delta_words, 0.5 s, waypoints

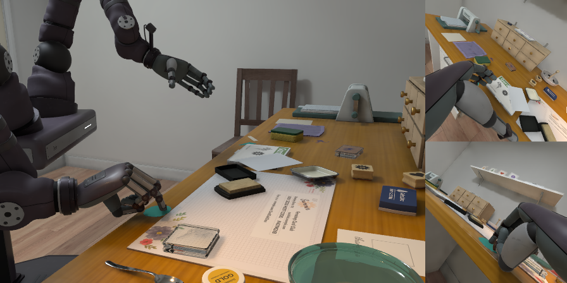R -105 296 670, 75 62 24, 59 -79 19, 0, tips 22 46 89, 15 46 143, 7 35 80, -9 32 70, -22 31 63. L -60 111 1087, 46 53 -71, -78 -13 -61, 114, tips 15 24 137, 21 -109 141, 4 -109 141, -13 -110 136, -28 -111 118. Camera 307, 0 24 97, 100 1 0

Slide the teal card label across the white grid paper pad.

R left 19 down 3 away 8 tipaway 0t500500499i500497499m500500500r500500500l500500500 L right 0 tipaway 0
